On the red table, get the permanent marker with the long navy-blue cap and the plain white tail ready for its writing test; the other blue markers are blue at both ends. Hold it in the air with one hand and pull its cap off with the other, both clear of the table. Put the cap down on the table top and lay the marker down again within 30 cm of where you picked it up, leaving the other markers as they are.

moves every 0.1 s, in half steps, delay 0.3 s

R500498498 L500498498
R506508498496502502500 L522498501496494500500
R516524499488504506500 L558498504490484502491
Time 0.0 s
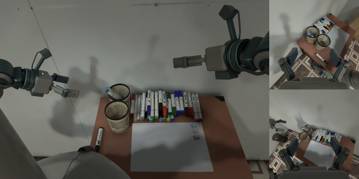C545 R535579357453557567588524541096e607608294 L440614372567564537557487419096e349631324

R526538499482506511500 L586500507484476501500
R534548501477506513495 L604502508480470501479
R534550499477508513500 L608506510480468501500
R532550499475508513486 L610510510482468503487
R530552499475508513500 L608518514480468503500
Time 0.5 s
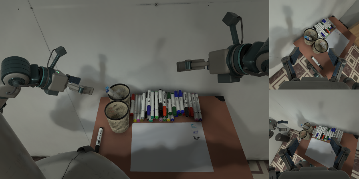C545 R539585357452561563588533535096e608610290 L453615374562568539567480429082e359631337

R530554499475508513485 L603524516480468501482e614490548
R526554499475508513500 L597532520480470501500e597486534
R524552499476508511486 L593540524480470501483e591490524
R520552501476508511500 L583554527480468499500e580500511
R518556501475508513486 L573566533480468499500
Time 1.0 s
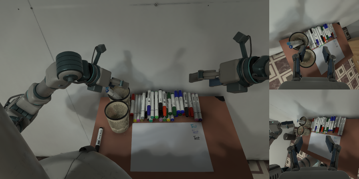C545 R548600358447568551584550520069e610614280 L482621379548577542585471456049e392630357

R516556501475508513500e494522490 L553574534480470499500
R512556498477508513490 L535578533482472499500
R502552498480506511500 L515572531488480500500
R494546498480506509500 L503562524
R490530498486504505500 L495542516
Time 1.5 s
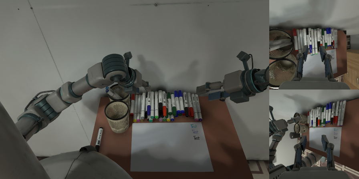C545 R554616359442571539578563501045e610618274 L502637388536585538593466487038e412630359

R492512498494502502500 L494518508
L496502500
hold
hold
hold
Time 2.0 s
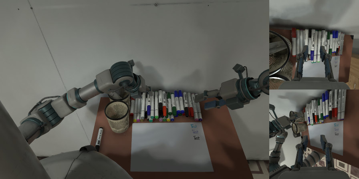C545 R553625359439572532574567490040e609621273 L503649393534587537594466495038e414635357

hold
R498492498 L496494498
hold
R496494498
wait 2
L504518502494504500482
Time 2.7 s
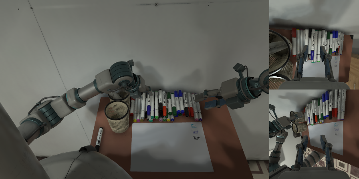C545 R553624359439572532574567490040e609621273 L503649393534586537594466494038e414635357

L510538508486508501500
L512548510482508501500
L510546510484508501500
L506534506
L504520500496502500500
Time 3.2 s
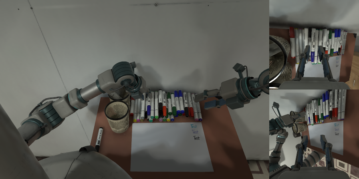C545 R553624359439572532574567490040e609621273 L505654394534589530594466493020e415636356

L504510498
L502504498
hold
L498498498502500500480
hold
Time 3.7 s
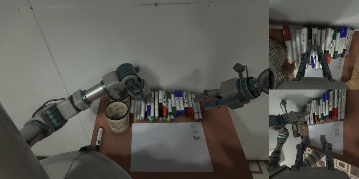C545 R553624359439572532574567491040e609621273 L507662395535591523594466493020e417637355

hold
L498498500
hold
hold
hold
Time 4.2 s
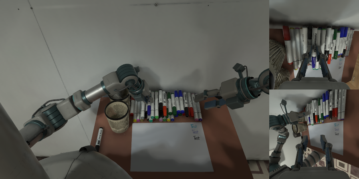C545 R553624359439572532574567490040e609621273 L507662395535591524594466493014e417638355

R486502499 L498478494
R474506499500500500497 L500458490
R464510501 L505442480498500496500
R458512500 L511436470498500490500
R454512500 L526430457497502480500
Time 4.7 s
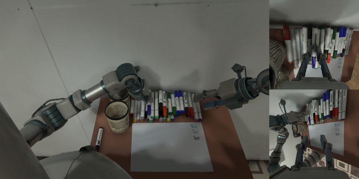C545 R551625359439572532574567490040e609621274 L507660395535591524594466493014e417637355

R454512502 L538432441495504472500
R458512502 L551442430495506468500
R464510501 L555456428497506470500
R470508499 L553470434497504472500
R474506501 L542482446497504478500
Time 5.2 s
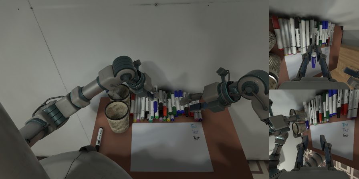C545 R540629360439572532574567490037e606625278 L514643384549584521587451492014e419636356

L523492469496502488500
L506494488
R498496498 L498496498500500498500
hold
hold
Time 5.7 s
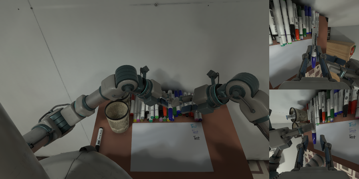C545 R535632360439572532574567490037e604629282 L525638371565574517576436491014e424641352

R484512503500498500494
R472526511500496500490
R472528511
R478520509
R484512505502500500500
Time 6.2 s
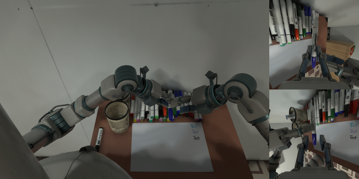C545 R533634361438572531574567491030e604629282 L525638371565574517576436491014e423642352

R490506502
hold
hold
R498496498500500500473
hold
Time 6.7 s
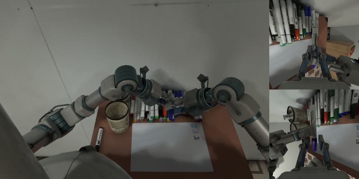C545 R528639363438572531574567492027e601633285 L525638371565574517576436491014e423642352

hold
hold
R496498496 L498496502
R495496476 L501498520
R492496456 L502498540
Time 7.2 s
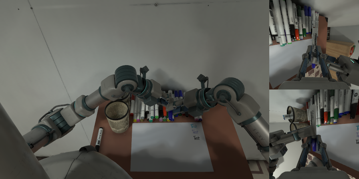C545 R529639363438572531574567492015e601634285 L525638371565574517576436491014e423642352

R492496454 L502498542
R495496472 L501496524
R497498486 L500496512
hold
hold
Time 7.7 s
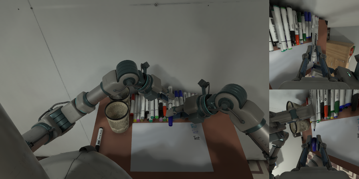C545 R528639356438572532574567492015e603632279 L526638378565574517576436491014e424640353

hold
R528502499498500488500 L491504480502500508500
R560508498497500476500 L484510457501500516500
R580514497497500468500 L480516443503500522500
R586518495497502464500 L476522437503502526500
R588522497497502462500 L476530437501502528500
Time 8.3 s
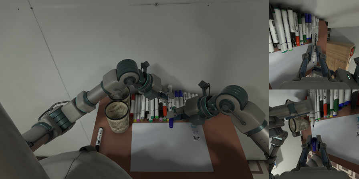C545 R530639355440574531576565492015e604630278 L525639378563575518577437491014e424639353

R588524497497502462500 L478534439501502530500e518490505
R586530497495502462500 L478540443501502530500e516480511
R582534497495502462500 L480544447503500528500e511472514
R578542497497500464500 L482550457503500528500e511466518
R570548497497500464500 L485552465501502526500e513464519
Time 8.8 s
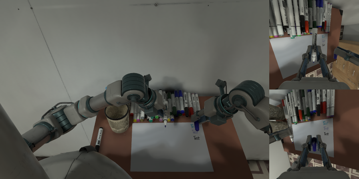C545 R553645355466589530592538490015e609620273 L520646362545587519590457489014e427638354

R554554496497502470500 L489550476499502520500e514480509
R538552497499502476500 L491544486499500514500
R520548499 L492538492
R508544498 L496532494
R502532498 L498524496
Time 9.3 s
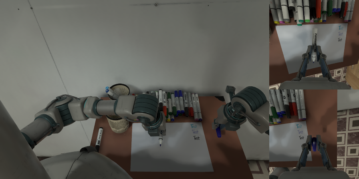C545 R573658355496596527599507488015e610618270 L517660352523595521597479488014e430631357

R500520498 L498516498
R498510498 L498510498
R496506498 L498506498
L498502500
hold
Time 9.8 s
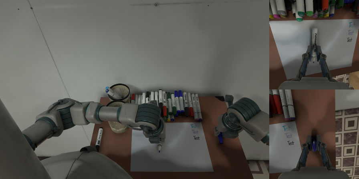C545 R577669355502596527599502487015e610620268 L516669350520596520598482488014e429634356

hold
hold
R498496498500500498512 L496500500500500502513
hold
hold
L498496498
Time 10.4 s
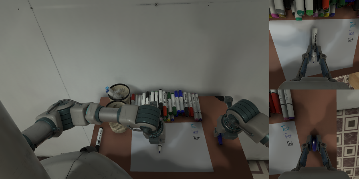C545 R576670355501596527599502487015e610620268 L516670351520596520598482488014e429635356

R498484500 L498484498
R498464500 L498464498
R502440500500500500535 L496440498500500498535
R504420498 L492422500e507442526
R508414498500500500540 L488416500500500500540e505418534
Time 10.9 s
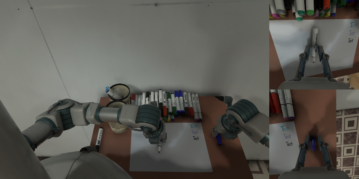C545 R576669355502596527599501487027e610620268 L516669351519596520598483488027e429634356

R512416498500500500540 L484416499500500502540e499410534
R510436498498500500531 L486436499500500500539e499428522
R504466498 L492466500
R500490500500500500500
hold
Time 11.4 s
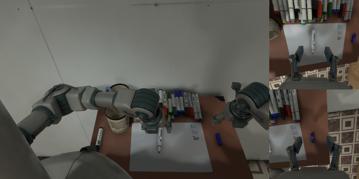C545 R578650355502596527599502488085e611614270 L514650351520596521598483488077e430618363

hold
hold
hold
hold
hold
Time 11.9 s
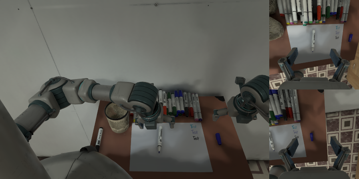C545 R579646355502596527599502488096e612613270 L513646351520596521598482488096e429614364

hold
hold
hold
hold
hold
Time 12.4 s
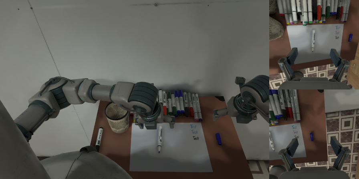C545 R579646355502596527599502488096e612613270 L513646351520596521598482488096e429614364

done
